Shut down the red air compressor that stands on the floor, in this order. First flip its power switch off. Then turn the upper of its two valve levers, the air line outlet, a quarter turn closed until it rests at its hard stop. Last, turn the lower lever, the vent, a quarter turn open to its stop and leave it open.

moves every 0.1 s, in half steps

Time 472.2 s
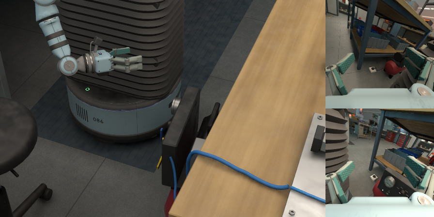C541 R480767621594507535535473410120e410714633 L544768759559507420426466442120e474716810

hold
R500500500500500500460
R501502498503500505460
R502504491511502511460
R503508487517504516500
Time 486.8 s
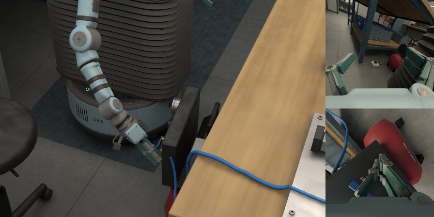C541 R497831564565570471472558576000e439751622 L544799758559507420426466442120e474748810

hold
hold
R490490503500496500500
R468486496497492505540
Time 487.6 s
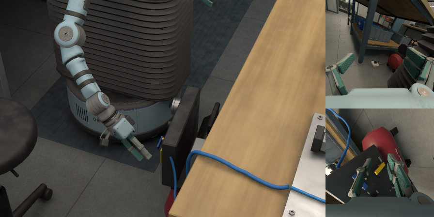C541 R485826566562575476455559567051e425746620 L544800758559507420426466442120e474748810

R460472529493468512540
R461472531493468514540
R461470531496466516533
R467472530498468515500
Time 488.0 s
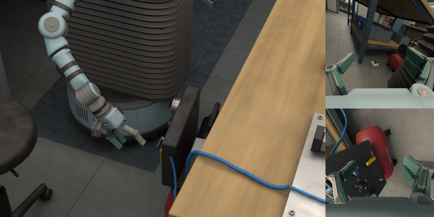C541 R476820572558580486436556552119e414736617 L544800758559507420426466442120e474748810

R472478526497472513500
R480486520499480511500
R490492511502488506500
hold
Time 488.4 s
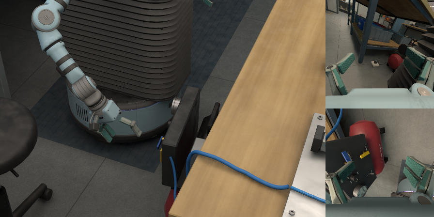C541 R471817576553584493425551541120e411728613 L544800759559507420426466442120e474748810

hold
R500500500
hold
hold
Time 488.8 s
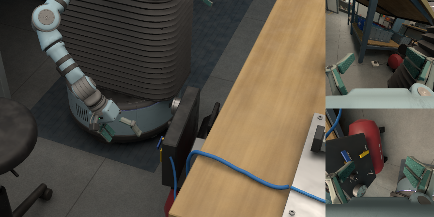C541 R471817576553584494424551541120e411728613 L544800759559507420426466442120e474748810

hold
hold
hold
hold
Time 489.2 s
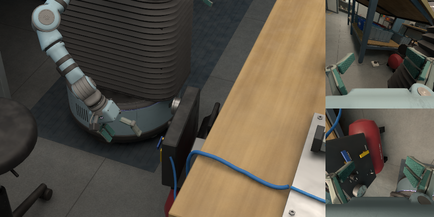C541 R471817576553584494424551541120e411728613 L544800759559507420426466442120e474748810

hold
hold
hold
hold
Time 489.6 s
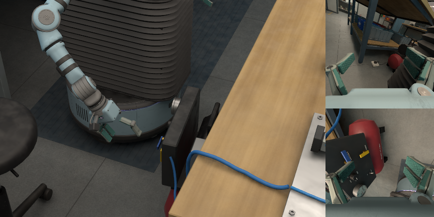C541 R471817576553584494424551541120e411728613 L544800759559507420426466442120e474748810

hold
hold
hold
hold
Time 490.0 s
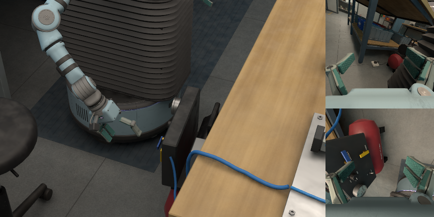C541 R471817576553584494424551541120e411728613 L544800759559507420426466442120e474748810

hold
hold
hold
hold
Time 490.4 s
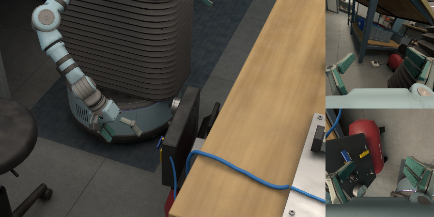C541 R471817576553584494424551541120e411728613 L544800759559507420426466442120e474748810

hold
hold
hold
hold
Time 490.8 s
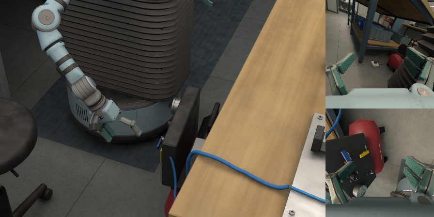C541 R471817576553584494424551541120e411728613 L544800759559507420426466442120e474748810

hold
hold
hold
hold
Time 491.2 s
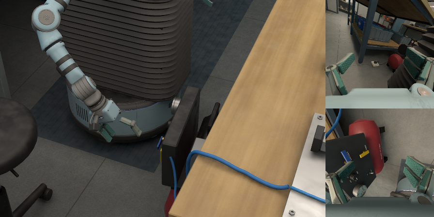C541 R471817576553584494424551541120e411728613 L544800759559507420426466442120e474748810

done
